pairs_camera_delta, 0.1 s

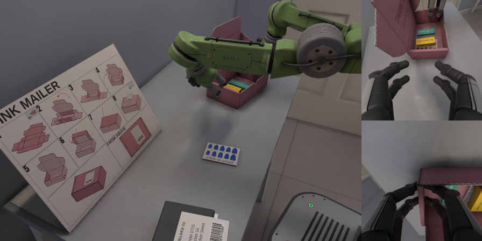R 307 -188 1191, -13 66 74, -65 51 -56, 3, tips 18 -9 146, 18 10 146, -18 10 146, -18 -9 146. L 94 -118 992, 31 24 92, 76 51 -39, 53, tips 19 34 146, 18 -34 146, -18 -35 147, -18 34 146. Base. Camera 612, 0 -80 -60

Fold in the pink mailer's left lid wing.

R: position x=+0 y=+1 z=+1 grip=-3 thumb thumb_x=+0 thumb_y=+24 thumb_z=-14 index index_x=+0 index_y=-33 index_z=-21 middle middle_x=+0 middle_y=-33 middle_z=-21 ring ring_x=+0 ring_y=+33 ring_z=-21 | L: position x=-8 y=+1 z=-3 rotation rx=+2.0 ry=-2.6 rz=-9.0 grip=+1 thumb thumb_x=+0 thumb_y=+0 thumb_z=+0 index index_x=+0 index_y=+0 index_z=+0 middle middle_x=+0 middle_y=-1 middle_z=+0 ring ring_x=+0 ring_y=+0 ring_z=+0
